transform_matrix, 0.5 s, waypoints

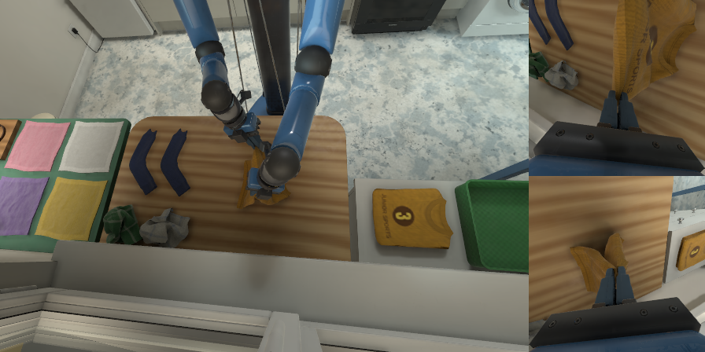R 486 -4 337, 14 34 -93, 1 94 34, 8. L 643 3 337, 5 -41 -91, 1 91 -41, 8. Base. Camera 821 124 1028, -31 -13 -94, -6 99 -12
right matrix: -0.989 0.010 0.144 0.486 0.058 0.940 0.336 -0.004 -0.133 0.341 -0.931 0.337; gripper: 0.008
left matrix: -0.999 0.009 0.048 0.643 -0.012 0.914 -0.406 0.003 -0.047 -0.406 -0.912 0.337; gripper: 0.008
base: 0.000 0.000 0.000

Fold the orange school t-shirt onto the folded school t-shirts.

right matrix: -0.989 0.009 0.145 0.486 0.058 0.940 0.338 -0.004 -0.133 0.342 -0.930 0.385; gripper: 0.007
left matrix: -0.999 0.009 0.049 0.643 -0.012 0.913 -0.407 0.003 -0.048 -0.407 -0.912 0.385
